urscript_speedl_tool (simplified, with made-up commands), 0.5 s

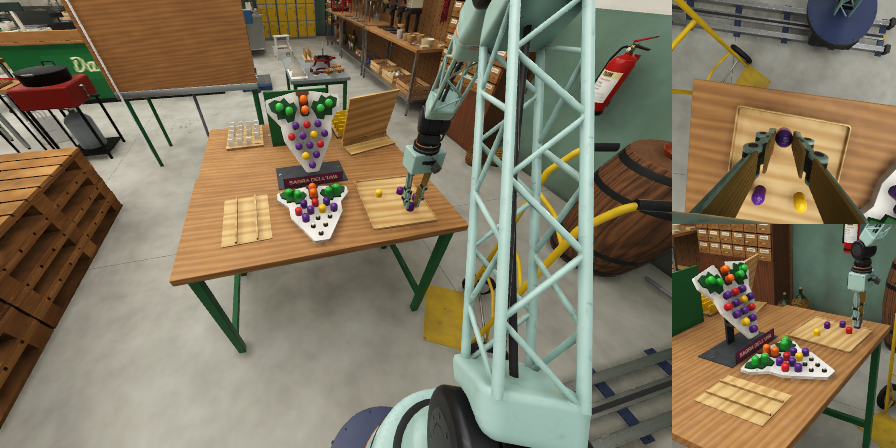R 313 671 815, 0 100 1, -97 0 -23, 33. Camera 1591, 0 70 71, 100 0 0

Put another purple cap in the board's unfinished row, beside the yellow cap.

speedl(in_tool([-0.044, 0.221, -0.023, 0.00, 0.00, 0.00]), a=5)
rq_move(255)
